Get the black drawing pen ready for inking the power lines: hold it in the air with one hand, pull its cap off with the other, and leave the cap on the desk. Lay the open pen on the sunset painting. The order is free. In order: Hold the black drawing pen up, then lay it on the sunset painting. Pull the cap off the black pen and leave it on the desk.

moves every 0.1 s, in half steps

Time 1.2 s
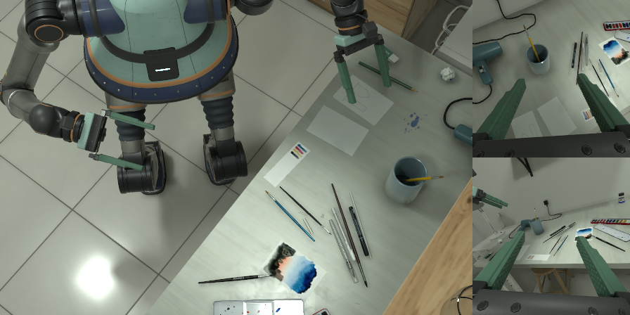C565 R449835413596507473473542413080e356875473 L570826441531573439412497452080e559791548

hold
R505502493498498501500 L498508494
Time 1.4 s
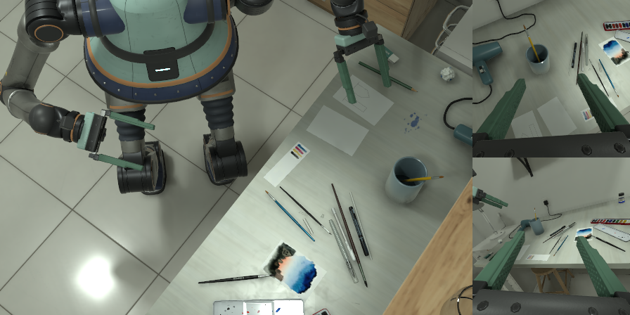C565 R449835413596507473473542413080e356875473 L570826441531573438412497452080e559791548

R511504482493496504500 L497520484503504500460
R522508465485492508500 L494542468507508502460
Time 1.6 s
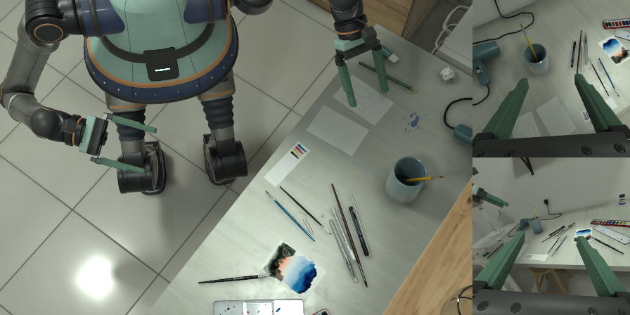C565 R451836410597508475474538411080e357874470 L570829439529574439411497454067e561791547

R535512446478486511500 L491564450511510504460
R541516432474482512500 L489580438514512504465
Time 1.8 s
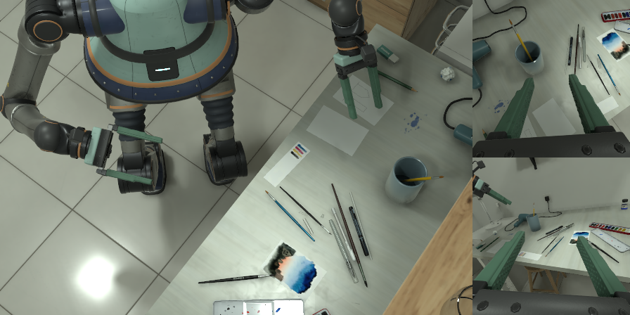C565 R455837404598510480478528407080e359874462 L569837433526577442410498458049e566791540

R543518425471482512500 L486588432514514504500
R545516424469482514500 L486588432513514502500
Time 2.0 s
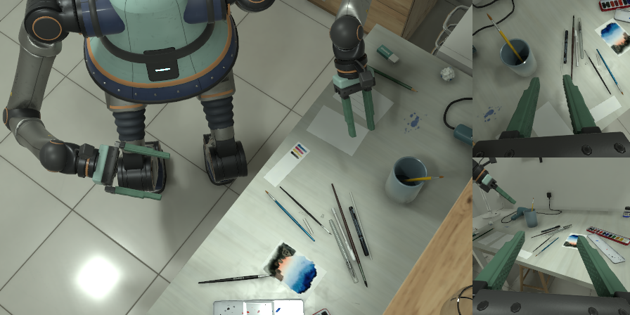C565 R460839396598513486484517403080e363872453 L567846425521580444407499462031e572794530

R546516425471482515500 L486586432513514502500
R546518425471482515500 L487586434513514502500
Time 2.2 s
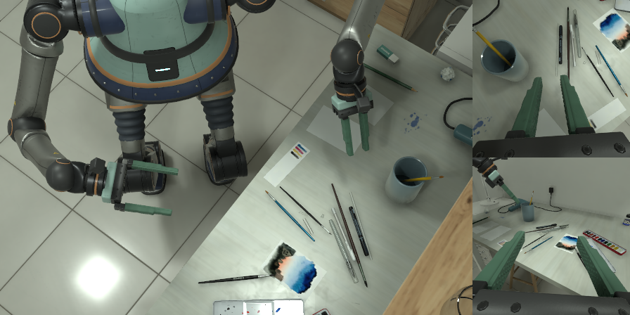C565 R466841388598517492491505401080e369869444 L566856418518583448405499467027e577800519

R543518428471482515500 L486584435513514502500
R537516436474486512500 L488572444511512504500
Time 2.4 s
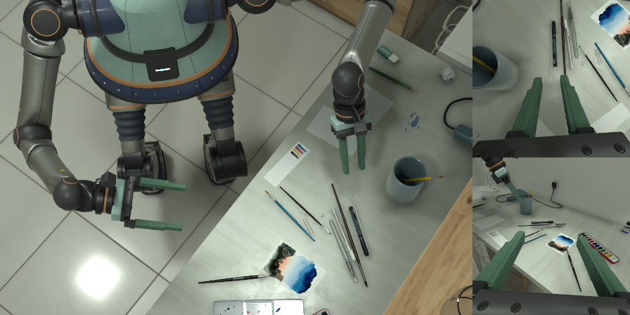C565 R470843380598522497498494400080e375864435 L565865411514586451404500472027e580809509

R528512449479490510500 L492554457510508502500
R518508469487494506500 L495534473506506500500
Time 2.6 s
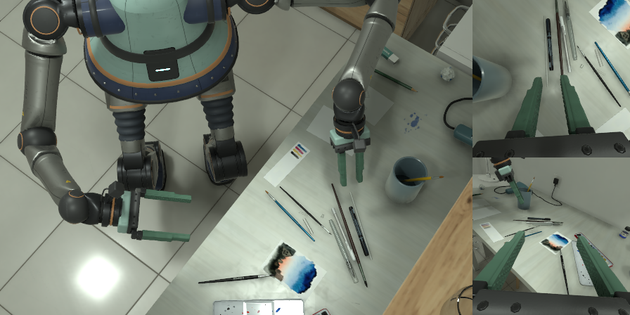C565 R473844375597525499502487401080e379861430 L564870407512588454403500475027e580816502

R508504482494498502500 L495516486
R503502495498500501500 L499506496
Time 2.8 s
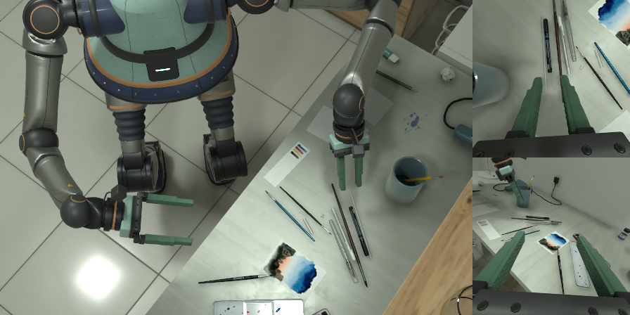C565 R474844374597525499503486401080e380860429 L564872405512588454403500476027e580818500

hold
hold
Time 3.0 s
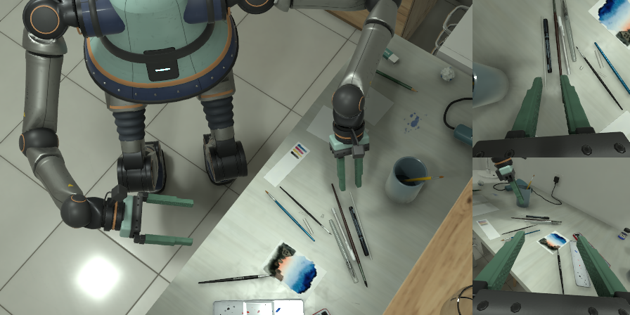C565 R474844374597525499503486401080e381859429 L564872405512588454403500476027e580818500

R499500498 L500502500500500500473
L499518496
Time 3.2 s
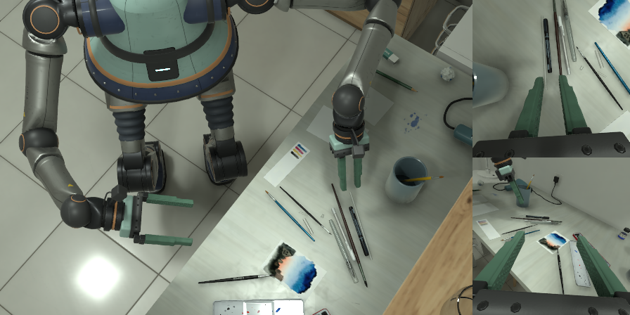C565 R474844374597525499503486401080e380859429 L564872405512588454403500476023e580818500

L501538492
L502560487
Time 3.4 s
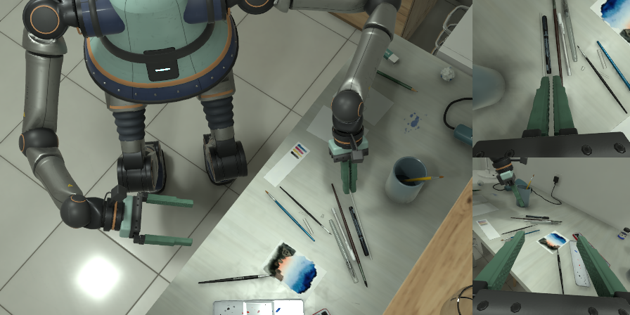C565 R474844374597525499503486401080e380859429 L564876404512588454403500476005e580819499

L502570487
L502564490
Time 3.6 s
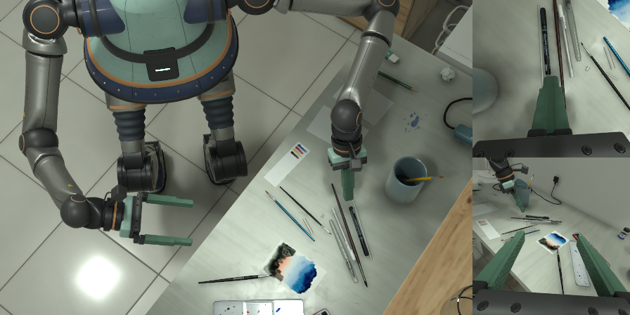C565 R474844374597525499503486401080e380859429 L564886403512588454403500476000e580823498

L500544494
L499524498
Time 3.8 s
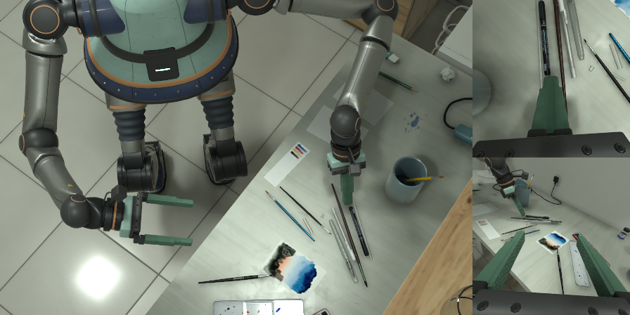C565 R474844374597525499503486401080e380859429 L564890402512588454403500476000e579825497

L500510500
L506502500
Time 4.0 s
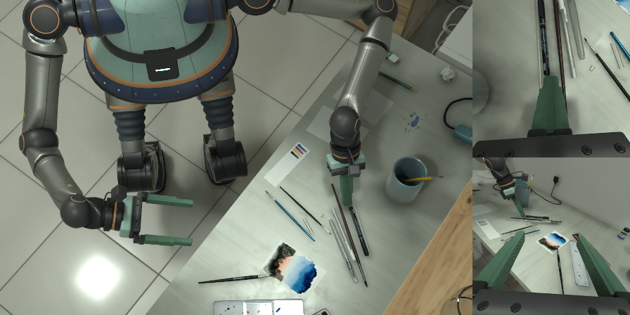C565 R474844374597525499503486401080e380859429 L564890402512588454403500476000e579825497

L511500501500500500518
L508498501
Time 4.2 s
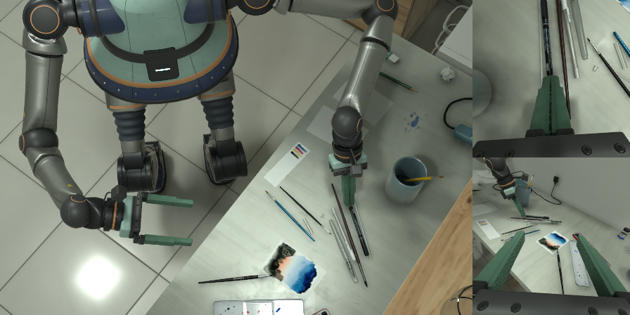C565 R474844374597525499503486401080e380859429 L565890402512588454403500476005e579825497

hold
hold
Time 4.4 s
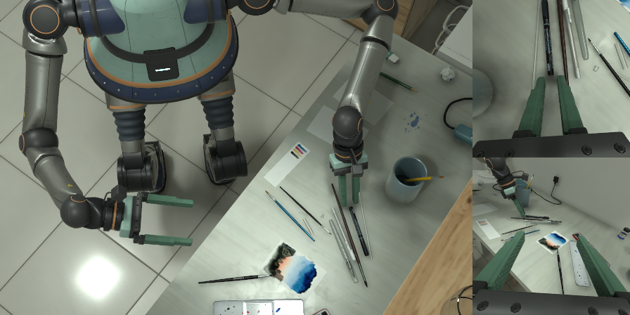C565 R474844374597525499503486401080e380859429 L566890402512588454403500476018e579825497

L502500499
L504500489
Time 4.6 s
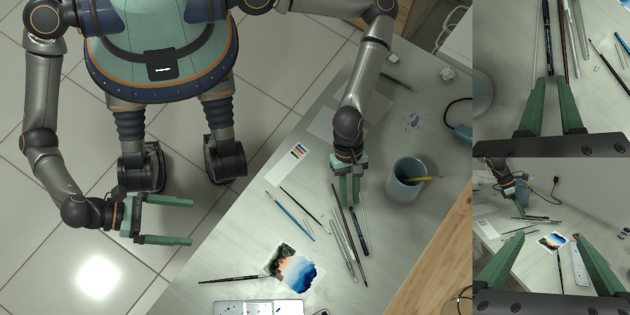C565 R474844374597525499503486401080e380859429 L566890402512588454403500476018e579825497

L504500478
L508500464
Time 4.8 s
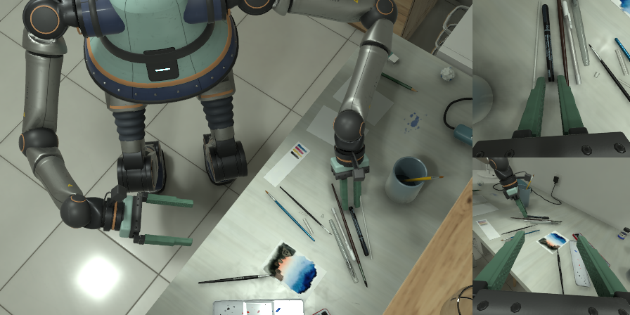C565 R474844374597525499503486401080e380859429 L566890399512588454403500476018e579826495

L510500457
L508500464e493512471
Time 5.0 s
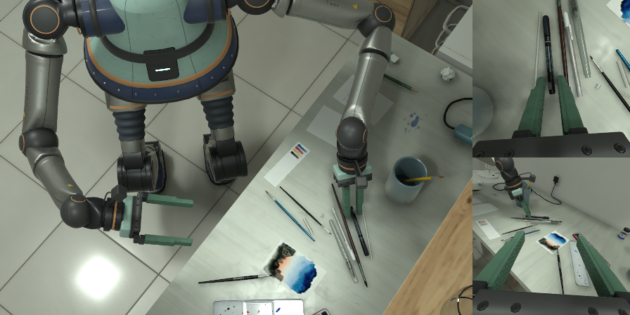C565 R474844374597525499503486401080e380859429 L568890394511588454403500476018e578829491

L506498476
L504500489
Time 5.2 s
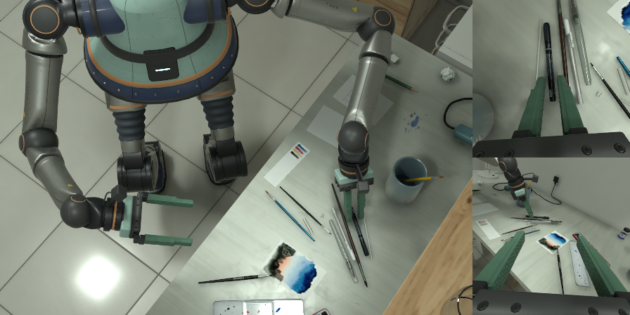C565 R474844374597525499503486401080e380859429 L568890392511588454403500476018e577829489

L500504497
L500504500
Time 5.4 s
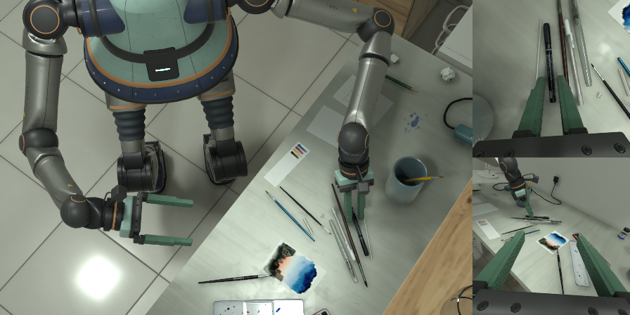C565 R474844374597525499503486401080e380859429 L568891392512588454403500476018e577830489

hold
hold
